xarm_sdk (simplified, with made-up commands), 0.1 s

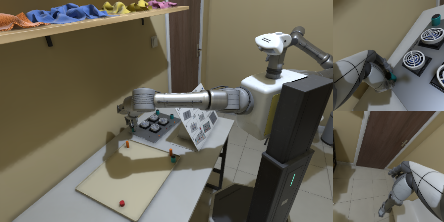R 427 -521 362, 0 0 -100, 100 0 0, 104, tips 9 -10 133, 25 112 135, 7 113 135, -11 113 131. L 614 558 39, 0 1 -100, -99 -12 0, 21, tips 15 -31 134, 26 -69 135, 6 -68 135, -11 -47 60. Base. Camera -539 856 819, 78 -38 -49, -46 -89 -5
right.set_servo_cartesian([426.9, -521.3, 362.3, -179.9, 0.0, 90.0])
right.set_gripper_position(850)
right.move_thumb(8.8, -10.0, 133.1)
right.move_index(24.9, 112.2, 134.9)
right.move_middle(6.5, 112.7, 135.3)
right.move_ring(-11.4, 113.1, 131.3)
left.set_servo_cartesian([613.9, 557.9, 38.8, -180.0, 0.3, -83.0])
left.set_gripper_position(176)
left.move_thumb(15.4, -30.8, 133.7)
left.move_index(26.0, -68.6, 135.2)
left.move_middle(6.3, -68.4, 135.0)
left.move_ring(-11.1, -46.6, 60.3)
base.move(0.0, 0.0, 0.0)

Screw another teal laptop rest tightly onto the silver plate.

right.set_servo_cartesian([426.7, -521.5, 362.3, -179.9, -0.1, 90.0])
left.set_servo_cartesian([613.7, 557.0, 38.8, -180.3, -0.1, -80.3])
left.set_gripper_position(179)
left.move_thumb(15.6, -31.8, 133.4)
left.move_index(26.2, -68.6, 135.1)
left.move_middle(6.3, -69.3, 135.0)
left.move_ring(-11.1, -46.7, 60.4)
base.move(0.1, 0.1, 0.0)
